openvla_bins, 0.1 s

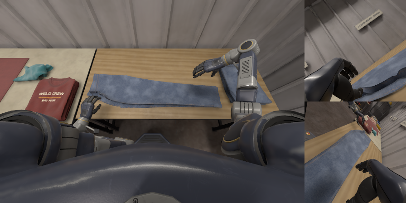R 339 -170 671, 0 27 96, -100 3 -1, 96, tips 15 -12 123, 21 106 124, 4 106 126, -13 107 122, -28 104 102. L -359 3 687, 16 -44 88, -13 88 46, 37, tips 15 -21 124, 21 -72 125, 4 -73 125, -12 -73 122, -27 -75 109. Base. Head 0 66. Camera 1537, 0 -41 -91

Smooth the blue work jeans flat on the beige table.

128 128 128 128 128 128 255 128 128 128 128 128 128 128 128 128 128 128 128 128 128 128 132 128 128 128 128 128 97 128 128 128 128 128 128 128 128 128 128 128 128 128 128 128 128 132 128 128 128
